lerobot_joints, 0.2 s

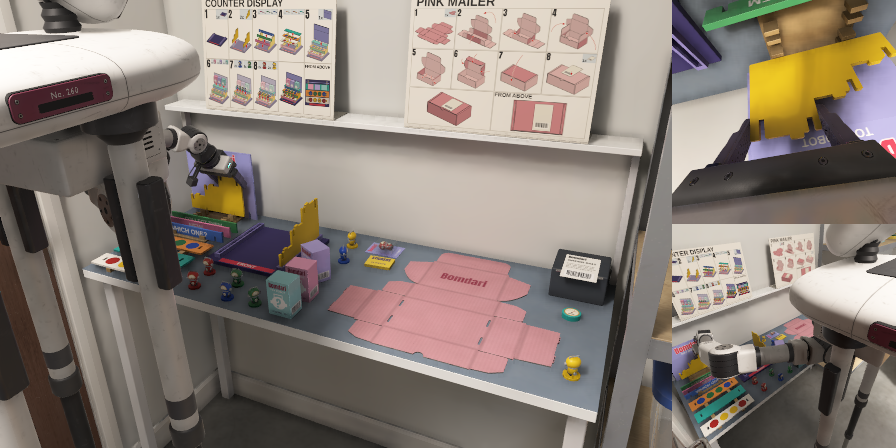R joints -72 99 108 87 93 35 -21, 872 293 136, 64 1 -77, -1 100 0, 85. Torso joints 677. Base. Camera -439 -775 737, 80 43 -41, 46 -89 -4
{"j1.pos": -71.8, "j2.pos": 99.3, "j3.pos": 107.5, "j4.pos": 86.7, "j5.pos": 93.0, "j6.pos": 35.1, "j7.pos": -20.7, "grip.pos": 77, "t1.pos": 677.4, "forward.pos": 0.0, "left.pos": 0.0, "turn_left.pos": 0.0}

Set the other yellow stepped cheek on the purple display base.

{"j1.pos": -72.5, "j2.pos": 103.1, "j3.pos": 107.9, "j4.pos": 92.8, "j5.pos": 101.7, "j6.pos": 37.3, "j7.pos": -37.4, "grip.pos": 63, "t1.pos": 676.9, "forward.pos": -0.2, "left.pos": -0.2, "turn_left.pos": 0.0}
